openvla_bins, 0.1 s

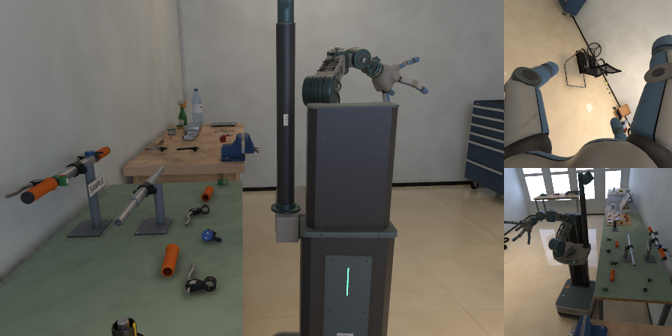R 584 -289 1409, 83 36 42, 40 14 -91, 138, tips 0 -78 157, 124 0 138, 0 79 157, -124 0 138. Base. Camera 496, -2 -97 -26

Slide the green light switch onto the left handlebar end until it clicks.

122 126 142 112 112 120 185 128 130 128 128 128 128 128 125 128 128 128 128 128 128 128
